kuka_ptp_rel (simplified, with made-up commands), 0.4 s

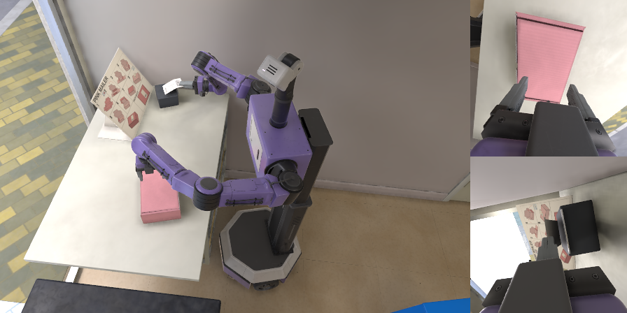R joints 106 36 -43 103 -71 125 75, 392 -647 114, 96 -27 -5, -5 1 -100, 0. L joints 102 9 76 69 75 100 -64, 561 0 183, 0 0 -100, 100 1 0, 81. Torso joints 831. Base. Camera 409 857 1394, -14 -60 -79, -98 17 5

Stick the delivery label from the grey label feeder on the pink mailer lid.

R: PTP_REL {A1 2.03, A2 -1.48, A3 -2.23, A4 1.96, A5 -0.34, A6 0.11, A7 0.98}
R: GRIP(0.0)
L: PTP_REL {A1 -0.02, A2 -0.18, A3 -0.02, A4 -0.22, A5 0.01, A6 0.05, A7 -0.06}
